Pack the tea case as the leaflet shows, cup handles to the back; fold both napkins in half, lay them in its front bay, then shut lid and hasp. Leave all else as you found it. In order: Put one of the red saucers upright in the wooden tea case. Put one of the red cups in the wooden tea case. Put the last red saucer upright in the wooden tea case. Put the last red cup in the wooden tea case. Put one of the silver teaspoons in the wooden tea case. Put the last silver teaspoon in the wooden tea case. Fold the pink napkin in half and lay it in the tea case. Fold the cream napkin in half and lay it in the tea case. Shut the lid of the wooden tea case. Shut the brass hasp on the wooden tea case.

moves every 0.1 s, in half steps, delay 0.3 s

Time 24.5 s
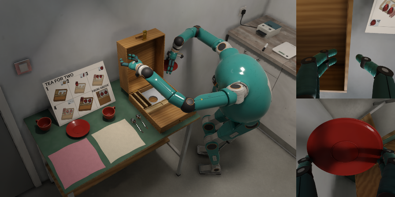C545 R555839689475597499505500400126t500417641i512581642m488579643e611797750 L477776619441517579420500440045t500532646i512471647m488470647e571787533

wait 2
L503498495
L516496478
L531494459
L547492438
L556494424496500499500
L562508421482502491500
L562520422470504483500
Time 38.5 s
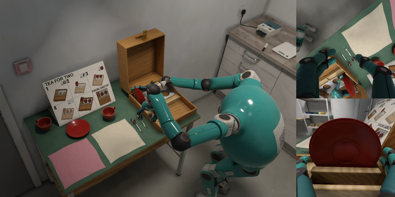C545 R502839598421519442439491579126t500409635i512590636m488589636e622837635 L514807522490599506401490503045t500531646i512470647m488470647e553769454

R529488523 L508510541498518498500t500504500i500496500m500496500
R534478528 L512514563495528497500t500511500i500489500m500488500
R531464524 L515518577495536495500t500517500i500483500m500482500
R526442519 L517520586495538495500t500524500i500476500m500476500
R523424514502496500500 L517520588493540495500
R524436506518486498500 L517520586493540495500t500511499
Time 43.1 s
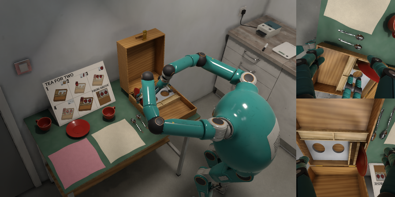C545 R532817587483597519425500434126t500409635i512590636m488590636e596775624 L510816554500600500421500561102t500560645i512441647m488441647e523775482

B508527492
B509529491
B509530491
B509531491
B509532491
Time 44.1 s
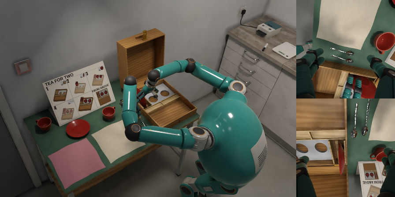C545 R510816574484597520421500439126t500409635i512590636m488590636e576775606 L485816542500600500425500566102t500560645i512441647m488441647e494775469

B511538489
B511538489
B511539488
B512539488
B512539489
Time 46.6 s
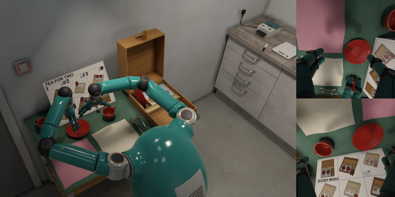C545 R434816542489597523410500457126t500409635i512590636m488590636e506775560 L403816516500600500441500581102t500560645i512441647m488441647e396775444

B507525493
B507523493
B506521493
B506520494
B505519495
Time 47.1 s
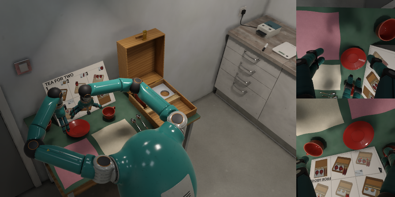C545 R422816539490597524408500460126t500409635i512590636m488590636e495775555 L391816514500600500443500582102t500560645i512441647m488441647e382775442

B505517495
B504514496
B504512496
B503511497
B502509497
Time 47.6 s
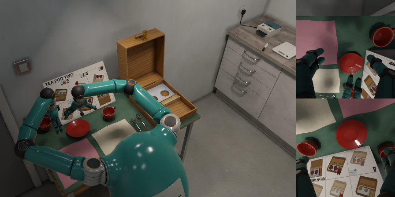C545 R415816537490597524408500462126t500409635i512590636m488590636e488775552 L383816513500600500445500584102t500560645i512441647m488441647e373775441

B502507498
B502505499
B501503499
hold
hold
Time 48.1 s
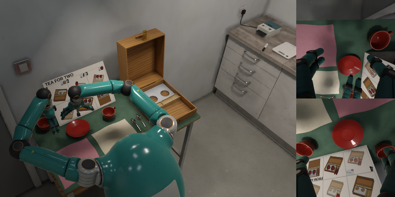C545 R411816536490597524407500463126t500409635i512590636m488590636e484775550 L379816512500600500446500584102t500560645i512441647m488441647e368775440

hold
hold
hold
R496522503 L487508515
R495548503 L470518534
R489572506 L455528552500502500500
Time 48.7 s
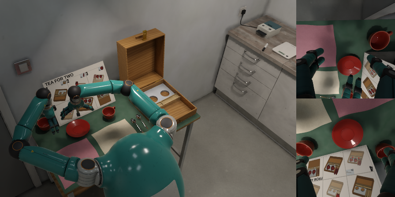C545 R411816536490597524407500463126t500409635i512590636m488590636e484775550 L379816512500600500446500584102t500560645i512441647m488441647e368775440

R487586509 L443534564
R487594509 L438536569500502500500
R487590509 L439536571
R491570506 L444536566502502502500
R493550504e500520498 L447536561502504502500
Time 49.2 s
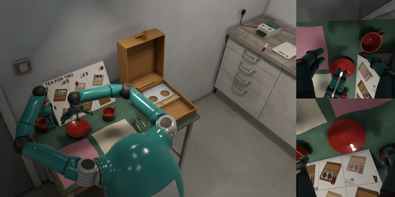C545 R409834538491597524407500463126t500409635i512590636m488590636e483786551 L368823524500600500447500585102t500560645i512441647m488441647e372779453

R496528503 L462536544
L482538522
L493528507
R500500498 L498512502
hold
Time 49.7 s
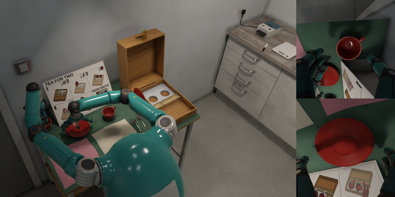C545 R407848540490597524407500463126t500409635i512590636m488590636e482792550 L355834539501600500449501586102t500560645i512441647m488441647e380783470

L500500500
hold
L498518500
L498540502
L498550502
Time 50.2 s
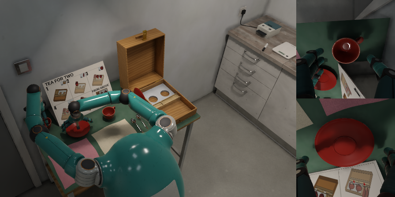C545 R407848539490597524407500463126t500409635i512590636m488590636e482792550 L354836539500600500449500586102t500560645i512441647m488441647e380784470

L496546503
L498532500
hold
hold
Lt500494500i500502500m500502500
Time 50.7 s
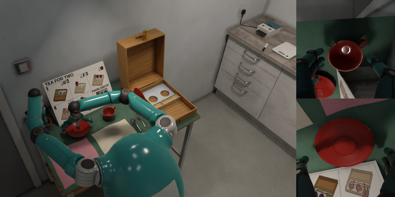C545 R407848539490597524407500463126t500409635i512590636m488590636e482792550 L354847540500600500449500586102t500560645i512441647m488441647e380790470

Lt500492500i500505500m500505500
hold
Lt500497500i500505500m500505500
Li500505500m500505500
Li500505500m500505500
Lt500499500i500505500m500505500
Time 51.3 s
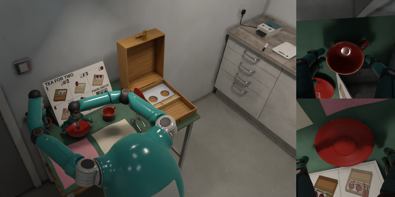C545 R407848539490597524407500463126t500409635i512590636m488590636e482792550 L354847540500600500449500586090t500553645i512446647m488446647e380790470

Lt500497500i500505500m500505500
Li500505500m500505500
Lt500496500i500505500m500505500
Lt500497500i500505500m500501500
Lt500496500i500505500m500499500
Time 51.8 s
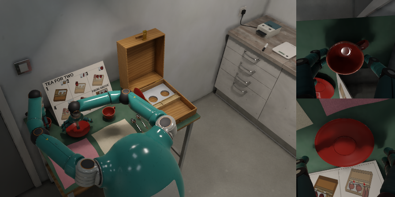C545 R407848539490597524407500463126t500409635i512590636m488590636e482792550 L354847540500600500449500586081t500551645i512453646m488452647e380790470

Li500505500m500499500
Lt500499500i500501500m500502500
Lt500496500i500505500m500506500
Lt500491500i500508500m500509500
Lt500489500i500510500m500509500
Lt500488499i500511499m500510499
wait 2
L500500500t500489500
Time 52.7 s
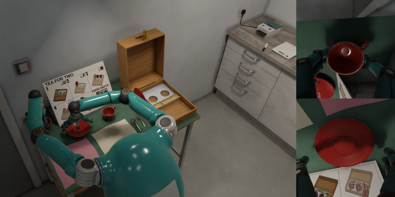C545 R407848539490597524407500463126t500409635i512590636m488590636e482792550 L354848540500600500449500586073t500546645i512457647m488455646e380790470

hold
R500504500
R500508500
R500512500
R500512500
R500512500
R500512500
R500510500
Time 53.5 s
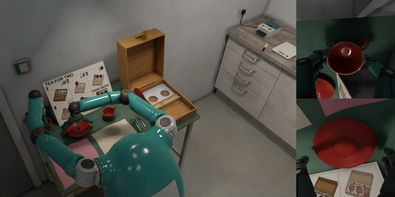C545 R407851539490597524407500463126t500409635i512590636m488590636e482793550 L354847540500600500449500586074t500547645i512457647m488455646e380790470

R500510500
R500510500
R500512500
R500512500
R500512500
